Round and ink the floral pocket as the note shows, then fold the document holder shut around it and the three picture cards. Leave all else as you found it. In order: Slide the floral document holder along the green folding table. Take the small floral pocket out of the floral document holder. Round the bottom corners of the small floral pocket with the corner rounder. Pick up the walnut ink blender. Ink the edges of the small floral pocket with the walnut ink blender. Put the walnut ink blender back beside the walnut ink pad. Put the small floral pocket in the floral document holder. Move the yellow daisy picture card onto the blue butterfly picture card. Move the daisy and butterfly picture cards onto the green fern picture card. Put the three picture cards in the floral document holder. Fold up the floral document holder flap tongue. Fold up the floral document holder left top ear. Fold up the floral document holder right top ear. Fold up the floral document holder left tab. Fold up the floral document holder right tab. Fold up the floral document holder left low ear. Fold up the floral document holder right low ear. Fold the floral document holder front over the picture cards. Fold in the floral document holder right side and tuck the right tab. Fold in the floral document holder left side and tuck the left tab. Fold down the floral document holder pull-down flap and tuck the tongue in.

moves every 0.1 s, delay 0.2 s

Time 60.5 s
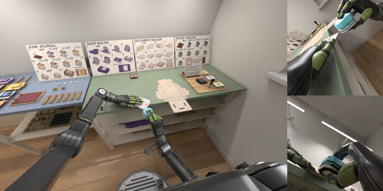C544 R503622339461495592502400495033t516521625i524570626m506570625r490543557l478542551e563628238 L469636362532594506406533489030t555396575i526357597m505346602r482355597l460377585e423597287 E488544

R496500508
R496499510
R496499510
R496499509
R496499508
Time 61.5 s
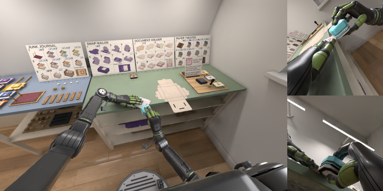C544 R500622345461495592501400495033t516521625i524570626m506570625r490543557l478542551e560629244 L469636362533594506406533489030t555396575i526357597m505346602r482355597l460377585e423597287 E488544

R500499501
hold
hold
R500500500t502516497i500493499m499494498
Rt503528492i499488497m499489496r500500501l501499501
Rt504540485i498481494m499483493 Lm503514512
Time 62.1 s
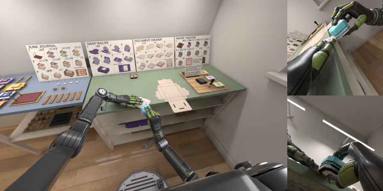C544 R500623346461495592501400495033t516522625i524570626m506570625r490543557l478542551e560629245 L469636362533594506406533489029t555396575i526357597m504347602r482355597l460377585e423597287 E488544

Rt504540483i497480493m500482492r499500500
Rt504540483i497479493m500482492l500500499
Rr500500499
Ri498480493m499483493
Rr500501499 Lm503513513
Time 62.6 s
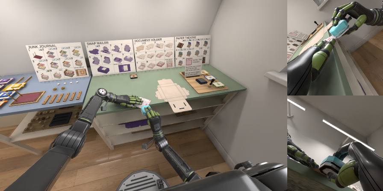C544 R500623346461495592501400495026t517526624i524568625m506567624r490543557l478541551e560629245 L469636362532594506406533489029t555396575i526357597m504347601r482355597l460377585e423597287 E488544

Rt503529489i498484495m499487495
Rt501510498i499495499m500495499r499500500
R500498499t500499500i500501500m501501500r500499500
hold
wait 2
Rt499507499i500498500m500500501r500498509l501498508 Lm502514513
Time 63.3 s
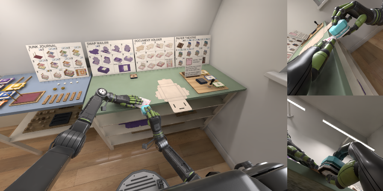C544 R500622346461495592501400495034t517520625i524570626m506569624r490542556l478541551e560629245 L469636362532594506406533489030t555396575i526357597m504346602r482355597l460377585e423597287 E488544

R500499499t499512498i499496499m500498500r500498507l501498506
R502499493t499513498i499495499m500497499r500500502l500500502
R505499487t501512498m500495499r500500497l500500498
R507499484r500500497l501501498
R509499484r500501497l501501498 Lm502514513
